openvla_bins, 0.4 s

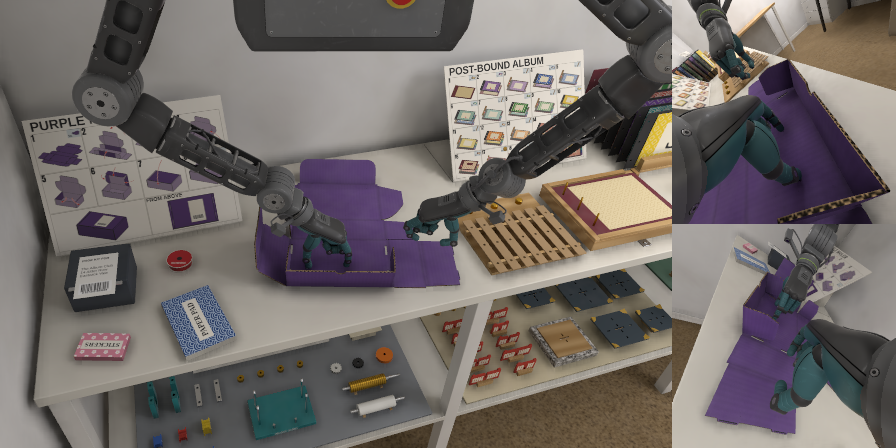R 205 43 1245, -11 74 67, -98 -19 5, 28, tips 16 17 107, 16 77 108, 6 44 74, -10 40 66. L -18 86 1250, -2 76 65, -100 3 -6, 46, tips 15 -5 124, 15 -88 126, 7 -43 74, -10 -40 66. Base. Camera 908, 3 -75 -66

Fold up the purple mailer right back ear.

157 146 145 128 128 128 74 128 128 128 128 128 128 128 128 128 128 128 128 128 128 128 128 128 128 150 128 130 128 128 128 128 128 128 128 128 128 128 128 128 128
